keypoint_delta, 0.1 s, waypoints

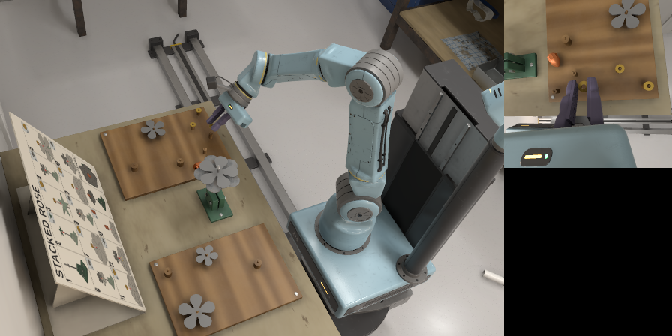R 20 1092 987, -63 68 -37, -50 1 87, 15. Camera 1166, 9 79 61, 99 -11 0

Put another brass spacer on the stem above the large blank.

R505452446496500506502500495
